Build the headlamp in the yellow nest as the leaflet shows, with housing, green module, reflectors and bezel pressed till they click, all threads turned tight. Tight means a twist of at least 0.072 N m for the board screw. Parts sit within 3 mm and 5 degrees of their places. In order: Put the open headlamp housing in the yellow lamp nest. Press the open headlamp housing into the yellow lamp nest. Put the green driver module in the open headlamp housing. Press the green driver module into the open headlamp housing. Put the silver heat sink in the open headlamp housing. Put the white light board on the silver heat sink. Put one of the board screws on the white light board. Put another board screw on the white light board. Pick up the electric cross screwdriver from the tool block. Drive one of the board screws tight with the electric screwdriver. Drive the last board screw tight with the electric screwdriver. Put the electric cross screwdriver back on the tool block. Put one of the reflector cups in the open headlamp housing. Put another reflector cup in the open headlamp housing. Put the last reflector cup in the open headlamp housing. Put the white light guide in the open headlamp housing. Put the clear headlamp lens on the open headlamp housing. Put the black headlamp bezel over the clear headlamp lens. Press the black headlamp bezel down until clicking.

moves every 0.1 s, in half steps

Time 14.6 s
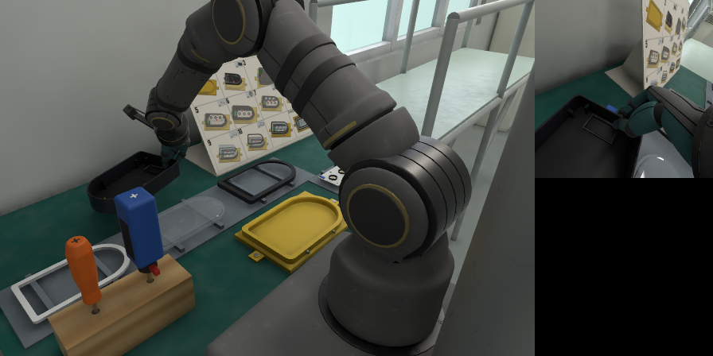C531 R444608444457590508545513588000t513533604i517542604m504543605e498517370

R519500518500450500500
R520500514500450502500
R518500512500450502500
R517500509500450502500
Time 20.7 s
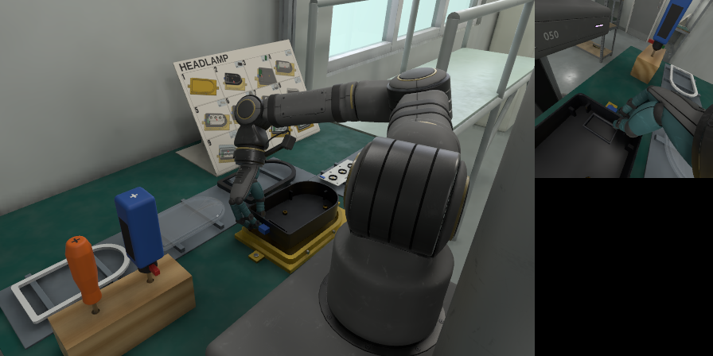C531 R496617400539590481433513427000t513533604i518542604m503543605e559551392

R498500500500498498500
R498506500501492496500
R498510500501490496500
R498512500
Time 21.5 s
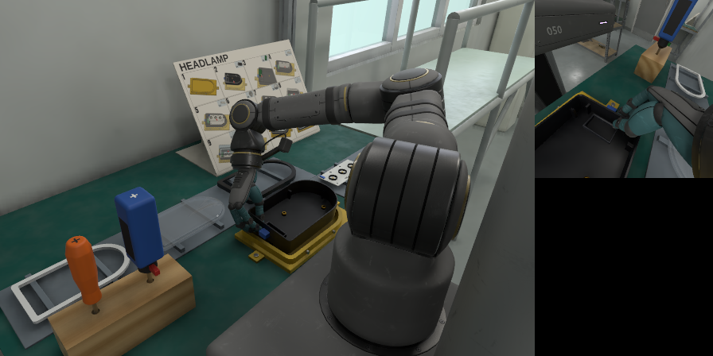C531 R496619400541589483437515424000t514533604i518542604m503542604e556552393

hold
hold
R500498500
hold
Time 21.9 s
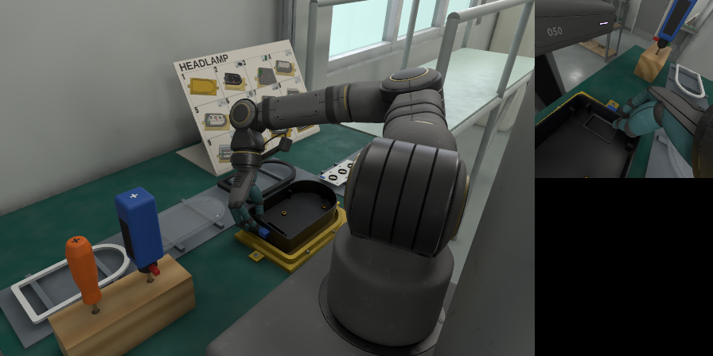C531 R496618400541589483437515424000t513533604i518542604m503542605e556552393

hold
R500492500498500500500
R500486500
R500484500
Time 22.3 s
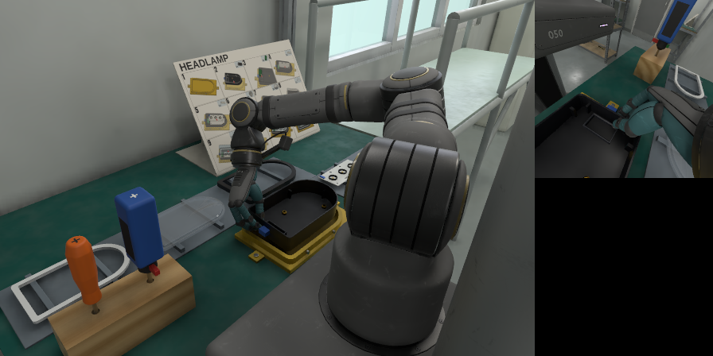C531 R496618400541589482437514424000t513533604i518542604m503542605e556551393

hold
hold
R500498500
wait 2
R500502500497500495500
R498506502491498492500
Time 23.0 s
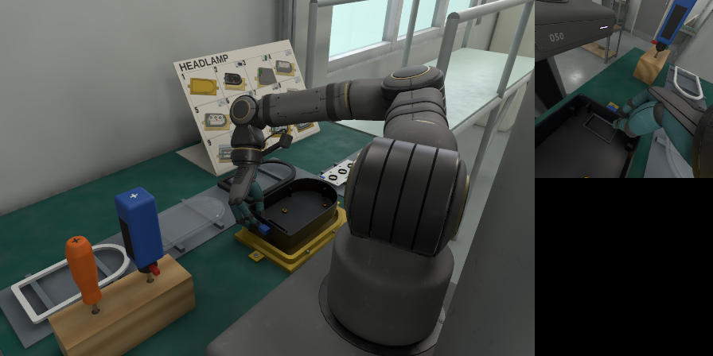C531 R496616400542589482437514424000t513533604i518542604m503542605e556551393

R498512502489496492500
R498514502489496492500
R498516502
R498516500
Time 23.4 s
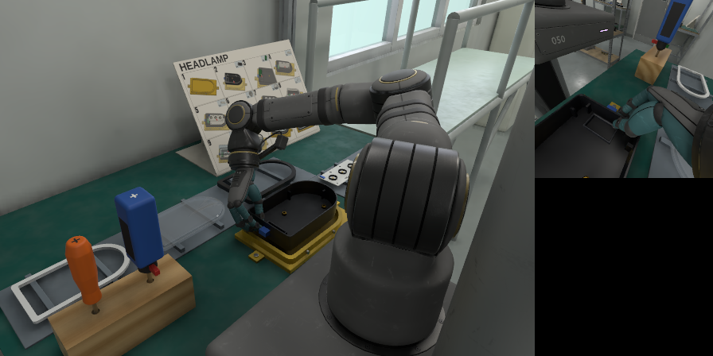C531 R496618400546586477439512422000t514533604i518542604m503542604e552553395

R500500500500500500500
hold
R500496502500500500500
hold
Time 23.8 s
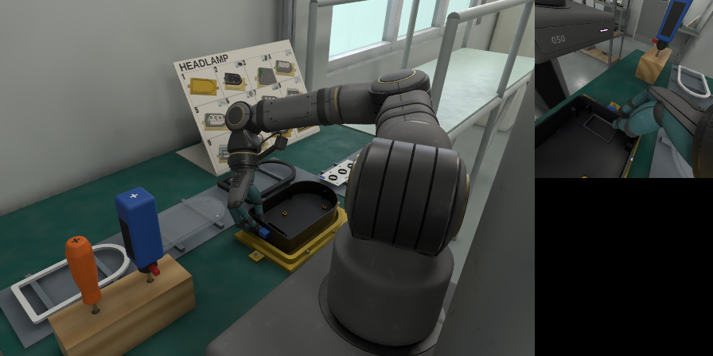C531 R496618400546586478439512422000t514533604i518542604m503542604e552553395

hold
R500498500
hold
R498498502t504540470i498481489
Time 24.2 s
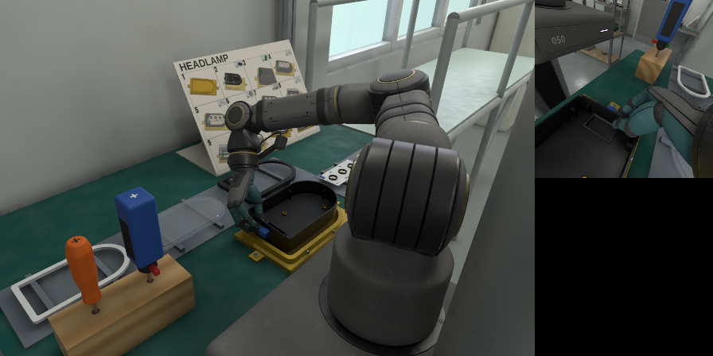C531 R496618400546586477439512422000t514533604i518542604m503542604e552553395

R495500503
hold
R496500497
R499500496
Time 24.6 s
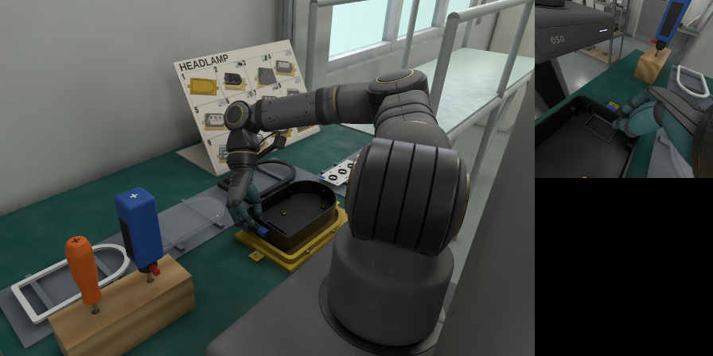C531 R495618400546586477439512422000t514533604i518542604m503542604e552553395

R501500494
R505500495
R507500497
R506500501
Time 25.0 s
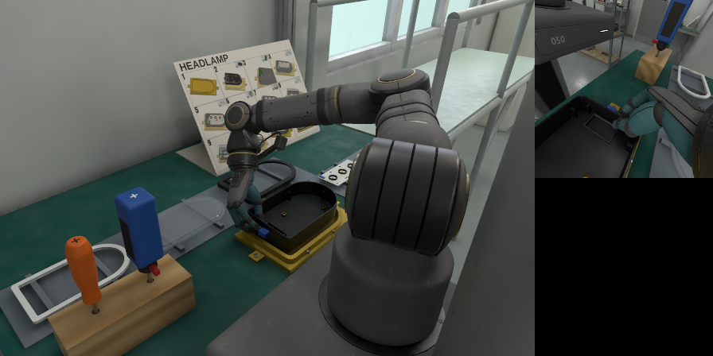C531 R496618400546586477439512422000t513533604i518542604m503542604e553552395

R506500503
R503500505
R501500506
R498500508
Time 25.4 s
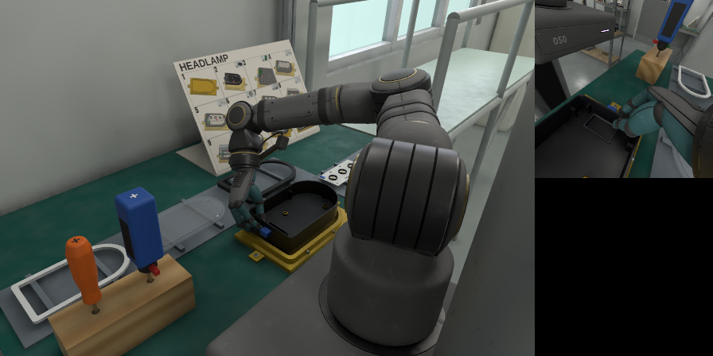C531 R497618400546586478439512422000t513533604i518542604m503542604e553552394

R495500505
R493500503
R492500500
R494500497
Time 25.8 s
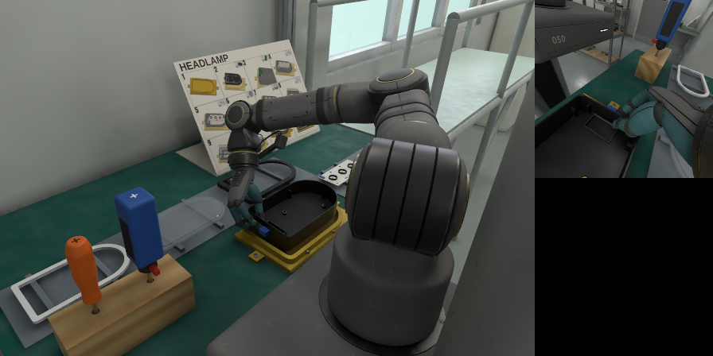C531 R496618401546586478439512422000t514533604i518542604m503542604e552552395

R499500496
R503500496
hold
hold
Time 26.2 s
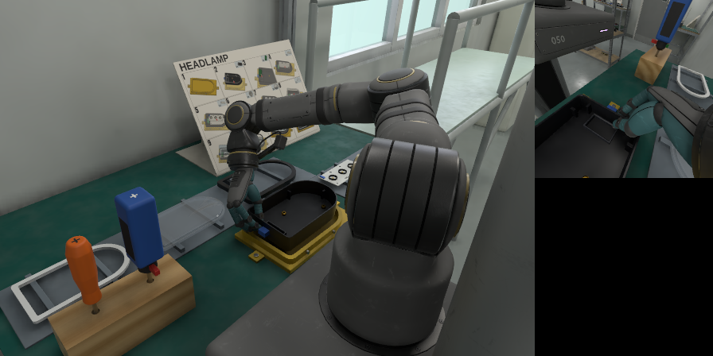C531 R496618400546586478439512422000t513533604i518542604m503542604e552552395

hold
R500496500
R502492500498500500500
R502490500
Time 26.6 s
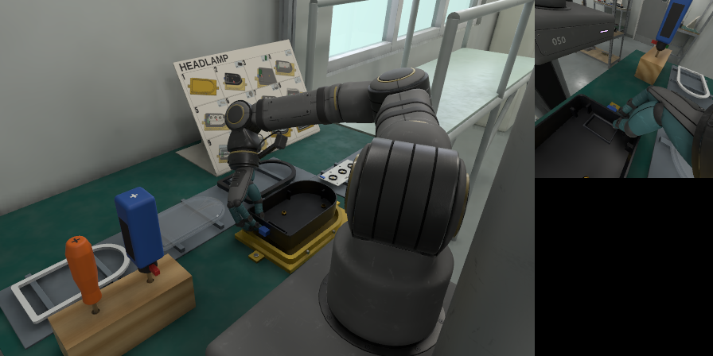C531 R496618400546586477439512422000t513533604i518542604m503542604e552552395

hold
R500496500
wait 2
R498502500500498498500
R498506500498498498500
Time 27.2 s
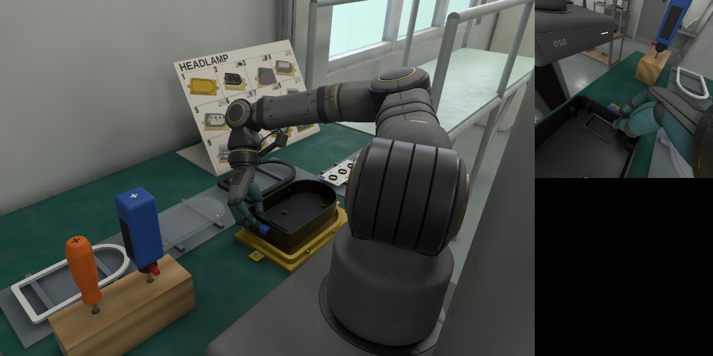C531 R496617400546586477439511422000t513533604i518542604m503542604e552552395

R498512500497498495500
R498514500t503540470i498482490
R498514500
R500498500500500500500
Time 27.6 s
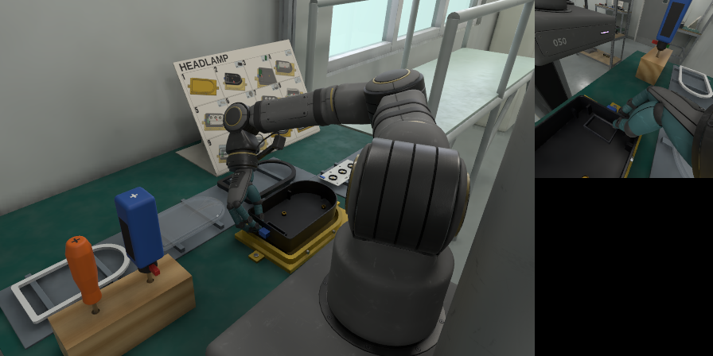C531 R496619400547585476440511421000t513533604i518543605m503542604e551553395

hold
hold
hold
hold
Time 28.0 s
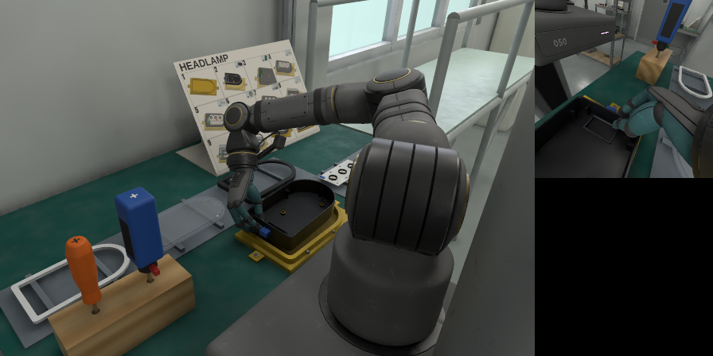C531 R496618400547585476440511421000t513533604i518542604m503542604e551552395

hold
R498500502
R495500503
R493500505
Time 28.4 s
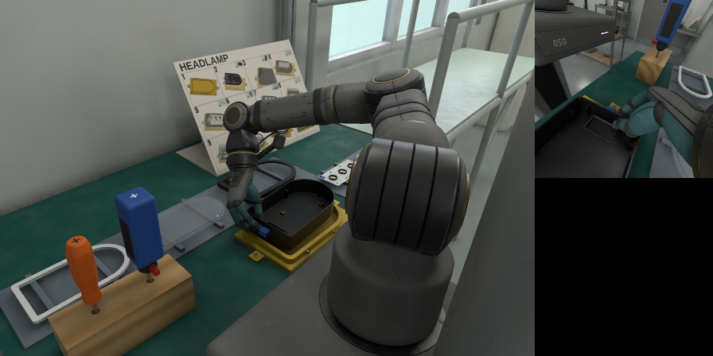C531 R496618400547585476440511421000t513533604i518542604m503542604e551552395

R494500501
R494500497
R500500492
R503500493
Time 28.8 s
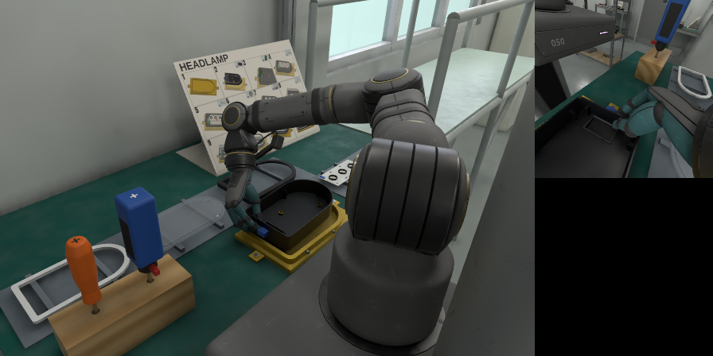C531 R495618400547585476440511421000t513533604i518542604m503542604e550552395

R507500493
R509500498
R508500502
R507500505
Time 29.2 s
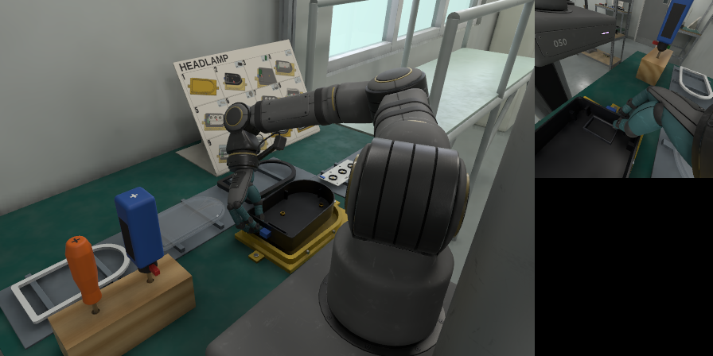C531 R496618399547585476440511421000t513533604i518542604m503542604e551552395

R504500509
R500500510
R496500509
R493500507
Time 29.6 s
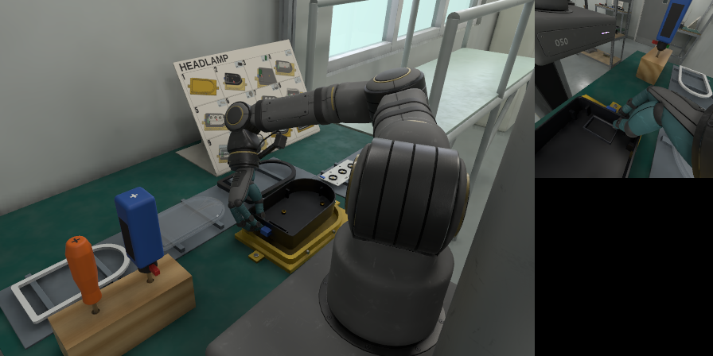C531 R496618401547585476440511421000t513533604i518542604m503542604e551552395

R491500502
R490500498
R495500495
R501500494
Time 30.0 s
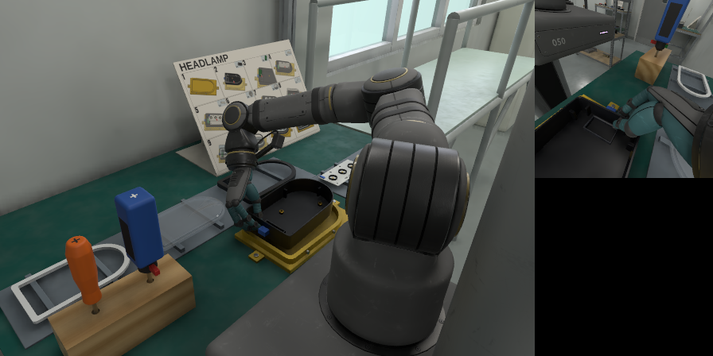C531 R495618401547585476440511421000t513533604i518542604m503542604e550552395

hold
hold
hold
hold
R502496500498500500500
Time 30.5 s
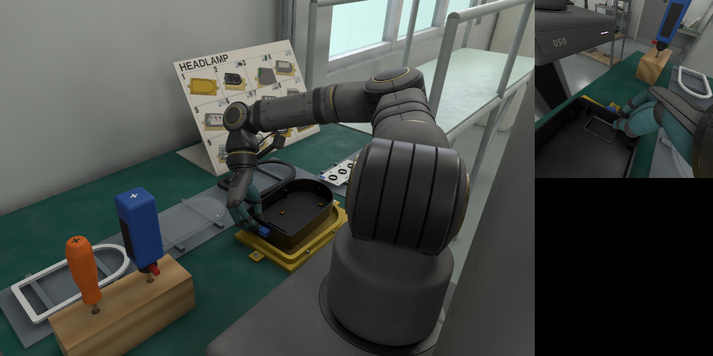C531 R496618400547585476440511421000t513533604i518542604m503542604e550552395

R502492500
hold
R500494500
hold
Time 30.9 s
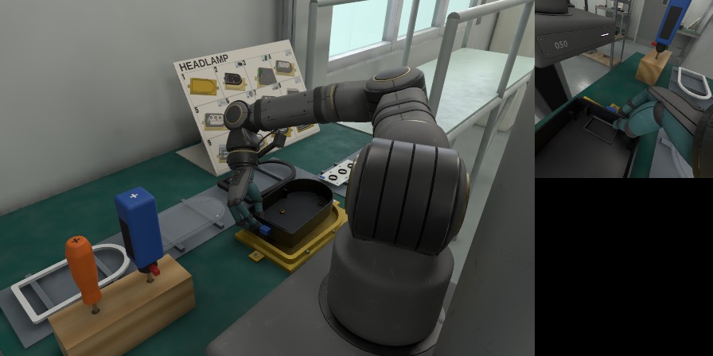C531 R496617400547585475440511421000t513533604i518542604m503542605e551552395

hold
hold
R500500500498504498500
R498506502497510495500
R498510502495514493500
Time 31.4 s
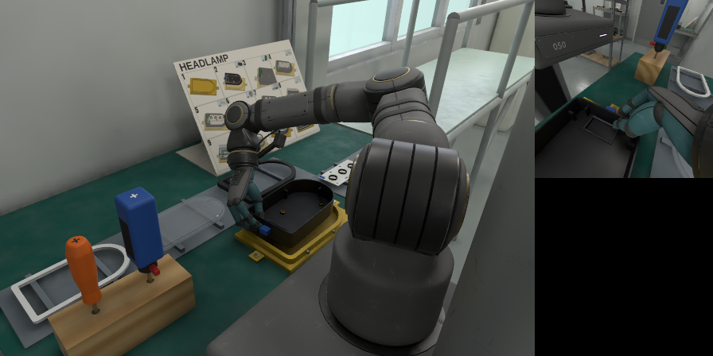C531 R496618400547584473438510423000t513533604i518542604m503543605e551552395

R498514502
R500516502
R500498500500500500500
R500496502500500500500
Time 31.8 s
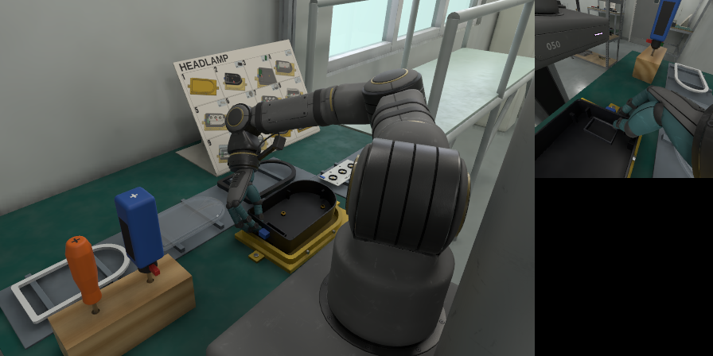C531 R496618400548583471435511424000t512533604i518542604m503542604e550553395

hold
hold
hold
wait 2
R498500502
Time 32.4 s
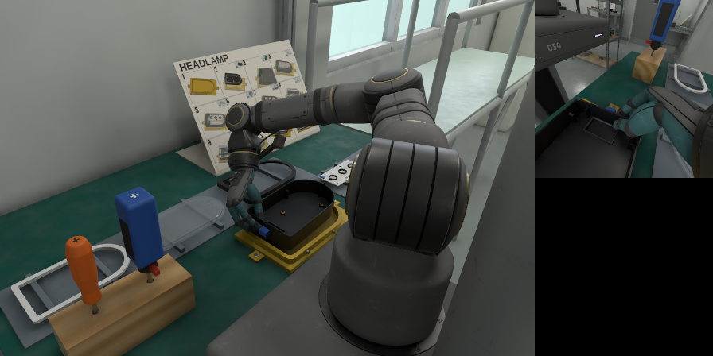C531 R496618400548583471435510425000t512533604i518542604m503543605e550552395

R493500505
R491500502
R493500497
R498500491
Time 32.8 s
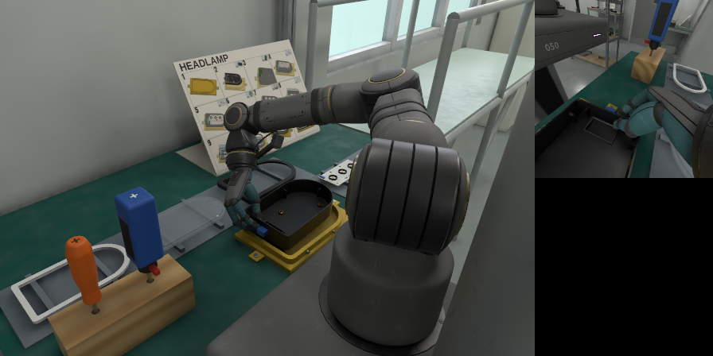C531 R495618401548583471435510425000t512533604i518542604m503543605e549553395

R504500491
R508500491
R511500496
R512500500
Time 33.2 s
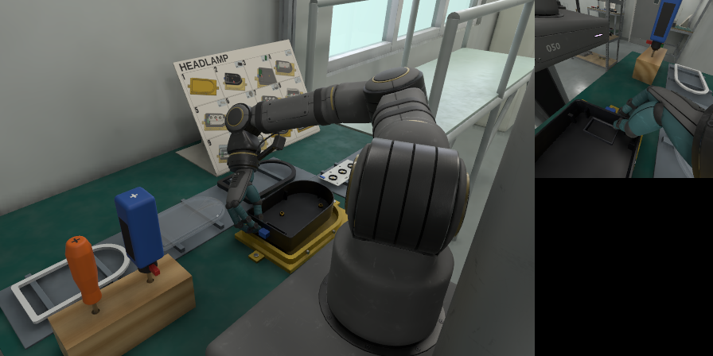C531 R496618399547583471435510425000t512533604i518542604m503543605e551552395

R511500506
R506500511
R502500513
R496500511
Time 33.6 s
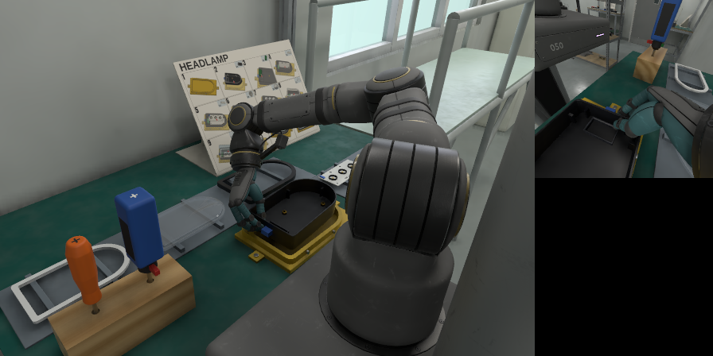C531 R497618401548583471435510425000t512533604i518542604m503543605e551552395

R490500508
R489500504
R488500500t505541469
R493500495
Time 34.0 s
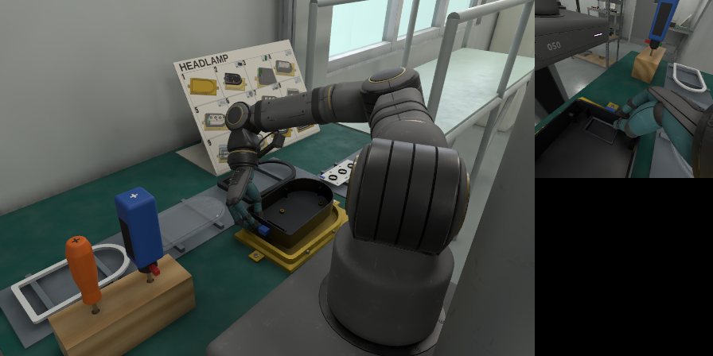C531 R495618401548583471435511425000t512533604i518542604m503543605e549552395

R499500494
R503500493
hold
hold
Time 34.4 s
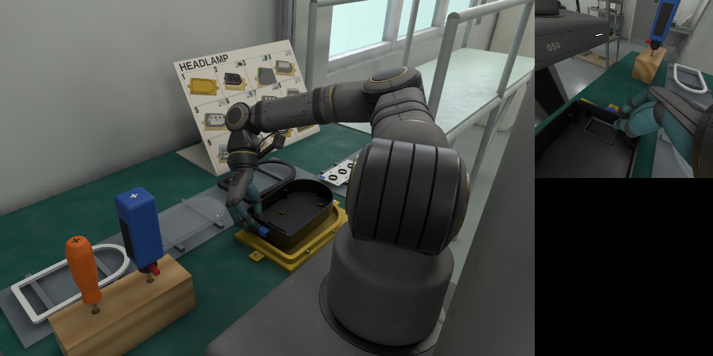C531 R496618400547583471435510425000t512533604i518542604m503543605e550552395

R502500500
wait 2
R500496500498502500500
R500494500
R500492500
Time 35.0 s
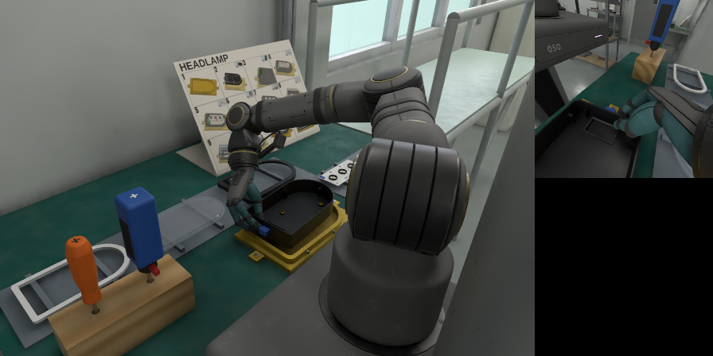C531 R496618400547583470435510425000t512533604i518542604m503543605e550552395

hold
hold
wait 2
R501498496498504498500
R504496491496510497500
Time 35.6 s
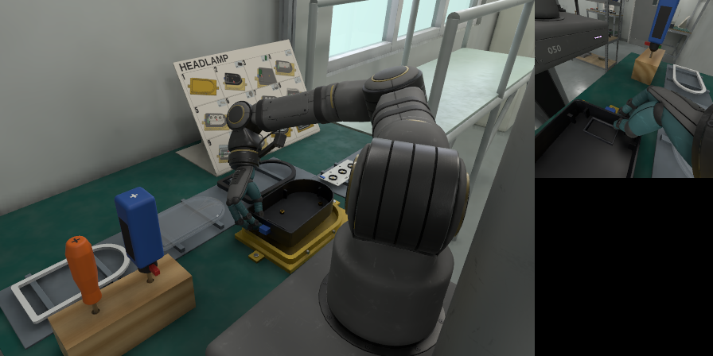C531 R496617400547583470435510425000t512533604i518542604m503543605e550552395

R505494487496512497500
R504494489498510498500
R502494492498506498500
hold
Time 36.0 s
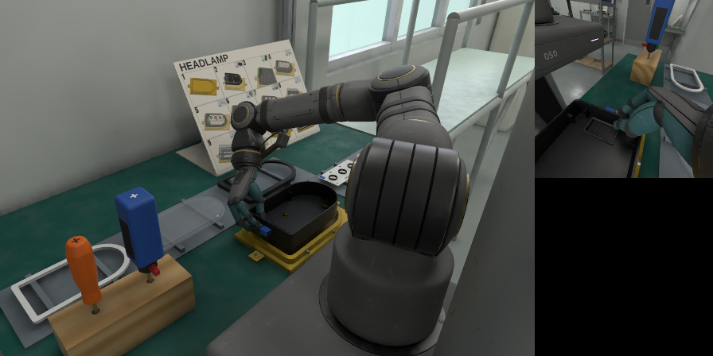C531 R497616398546581465430509429000t512533604i518542604m503543605e553551394

hold
R500500500
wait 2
R500502500
R500506500502502500500
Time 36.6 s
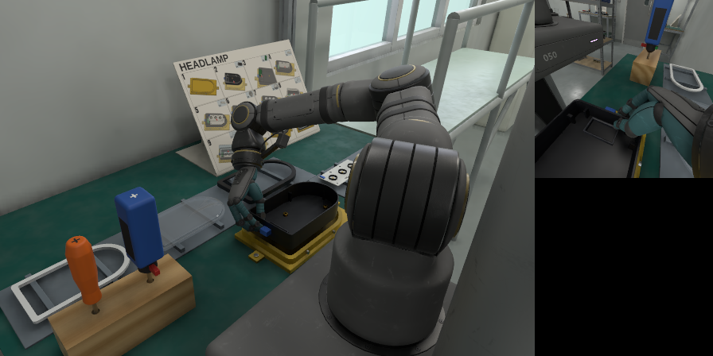C531 R497616398547581465430509429000t512533604i518542604m503543605e553551394

R500510500
R500512500
R500514500502500500500
R500514500
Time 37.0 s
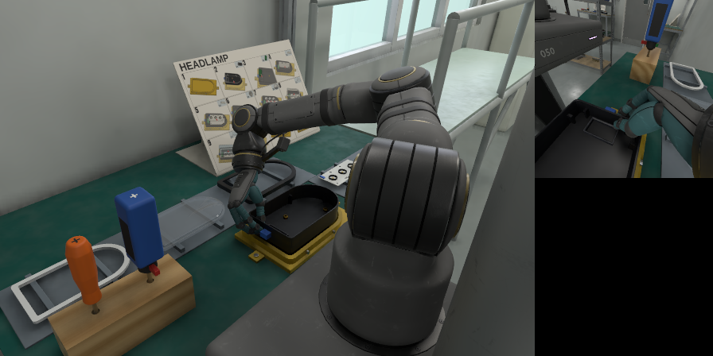C531 R497618398546582465429510430000t512533604i518542604m503543605e553552394

R500514500
R500514500
R500498500
Rt507541469i498483491
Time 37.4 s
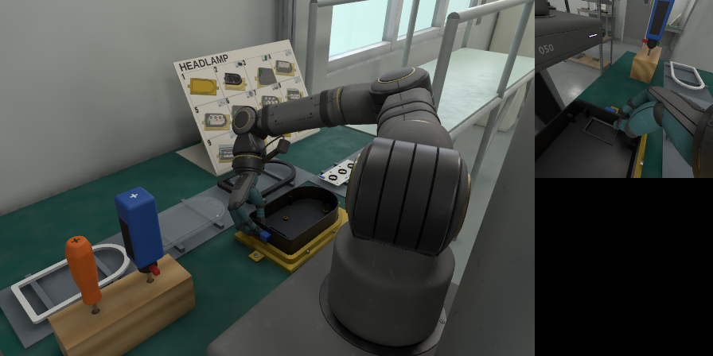C531 R497619398546582466430510430000t512533604i518541604m504543604e553552394

hold
hold
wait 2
R498498502500500500500
R496494501502498502500
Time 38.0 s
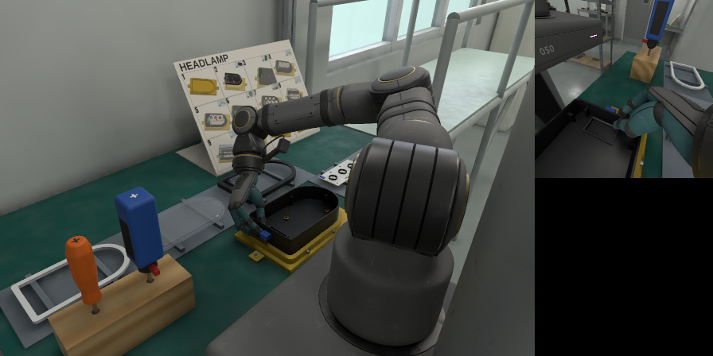C531 R497619398546582466430510430000t512533604i518542604m503543605e553552394

hold
R498500502502498502500
R498506502
R498512502
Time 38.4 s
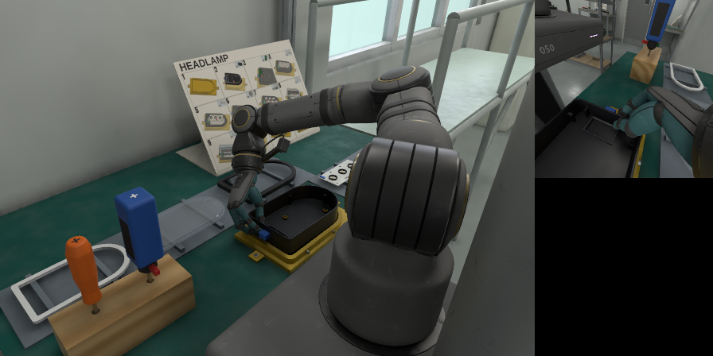C531 R496619398545583466430509429000t512533604i518542605m503543605e553552394

R498514502
R500498500
R500498502
hold
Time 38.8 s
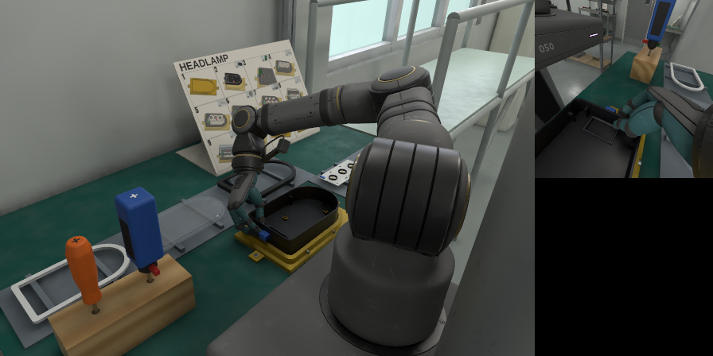C531 R496619398545583467430509429000t512533604i518542605m503543605e553551394

hold
hold
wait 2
R498500500500498500500
R498500500500496500500
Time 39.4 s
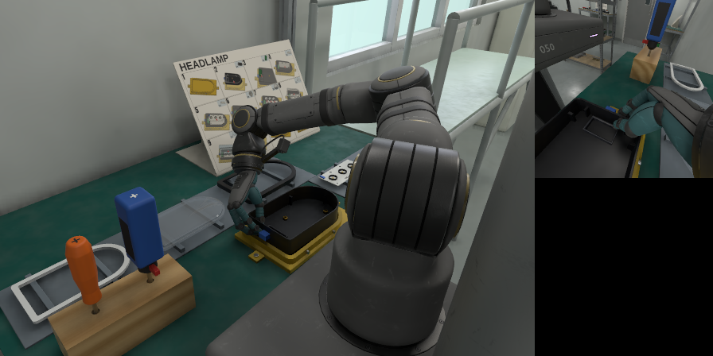C531 R496619398545583467430509429000t512533604i518542605m503543605e553551394

R498500498500494500500
R498500498500494500500
hold
R500502500
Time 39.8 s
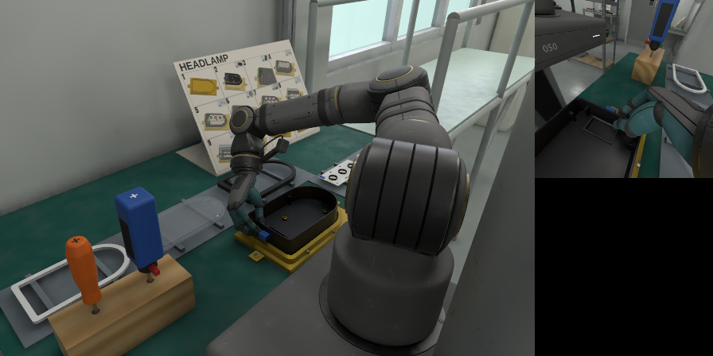C531 R496619398545583468433509427000t512533604i518542605m503543605e552551395

R500502500
R500500500
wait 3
Rt502525488i499490495m501490494
Rt501500500i500499500m500499500
Rt500499500i500501500m500501500
Rt500499499i500502500m501502500
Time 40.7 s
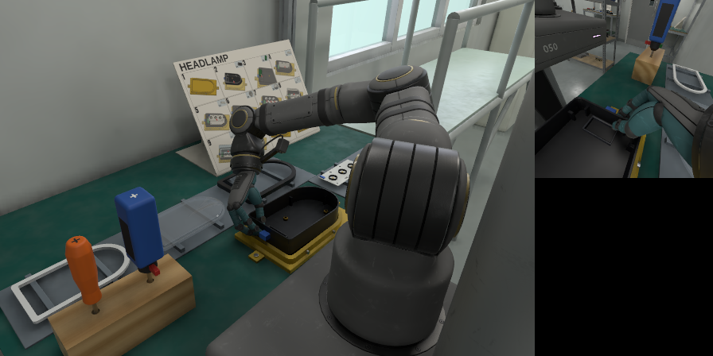C531 R496619398546583468433509427000t513530604i517543605m503543605e552551395

R500502500t500499499i500503500m500503500
Rt500499499i500503500m500504500
Rt500493500i500509500m500512501
Rt500492500i500510500m500515501
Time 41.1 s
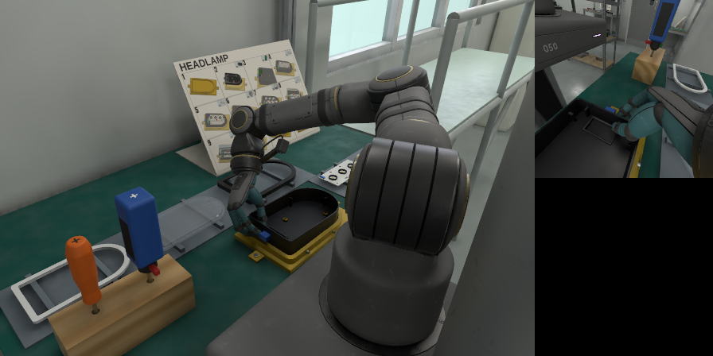C531 R496619398546583468433509427006t513528603i517547605m503546603e552551395

Rt500495501m501515502
Ri500504501m501512502
R500488500t500504500i500499500m500504502
R500464500t502517495i500490497m500493498
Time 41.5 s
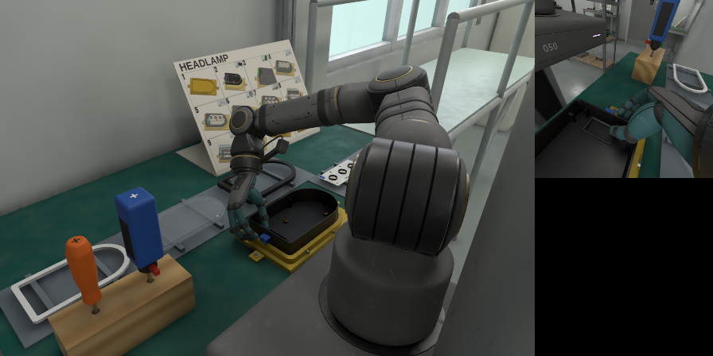C531 R496619398546583468433509427022t513523604i517554605m504560605e552551395

R506448503502510500500t500503500i500498500m499499500
R513446509504524501500m500496501
R518458514507536503500t500501500i500500501m500499500
R524474515509544504500t502518493i500488496m500493498
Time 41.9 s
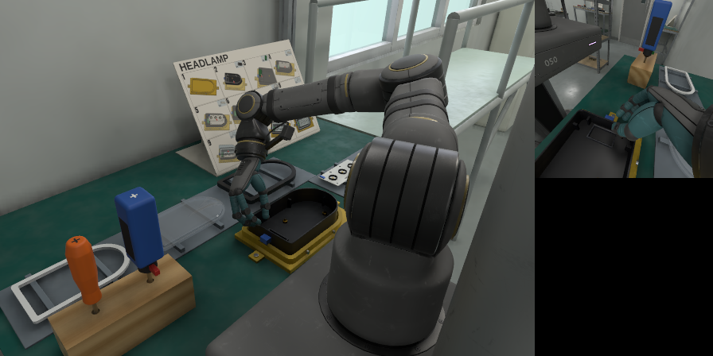C531 R497611399542584466426510434012t513528604i517551605m504555605e557546393

R526486515511548504500t500498501i500501500m500498500e568480466
R528494516512550502500e568484462
R526498515512550502500t499489503
R526500515511550504500
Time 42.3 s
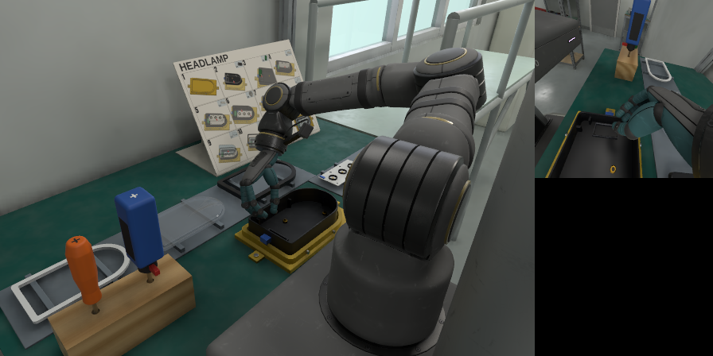C531 R501609401530587461411512457012t513528604i517551605m504553605e568543387

R526500515511550504500
R526500515511550504500
R526500515509550504500
R526500515509550504500
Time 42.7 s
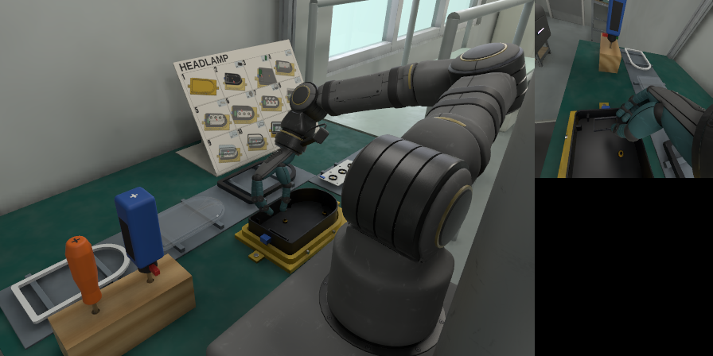C531 R505610403517590460402512484014t512526604i517552605m504553605e577540380

R526500515511550504500e547486448
R526500515512550502500
R526500513512550502500
R526502513511550504500
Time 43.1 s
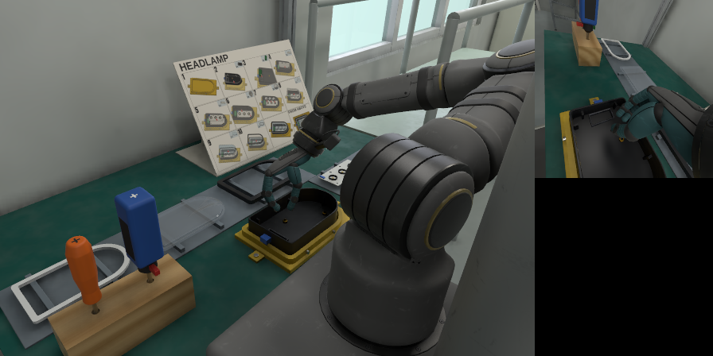C531 R508610406506592462401510509014t512526604i517552605m504553605e584537371

R526502513511550504500
R526502513511550504500
R526502513512550502500
R526504513512550502500
